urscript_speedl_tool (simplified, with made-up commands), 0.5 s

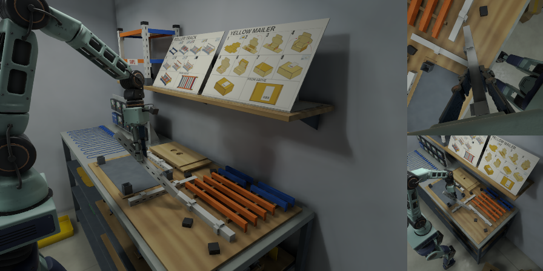R -234 350 848, 9 98 -15, -15 -13 -98, 24. Base. Camera 568, 0 30 95, 100 -1 0

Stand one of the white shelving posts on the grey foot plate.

speedl(in_tool([-0.087, -0.053, -0.131, 0.01, -0.77, -0.95]), a=5)
rq_move(231)
set_base([0.000, 0.000, 0.000])
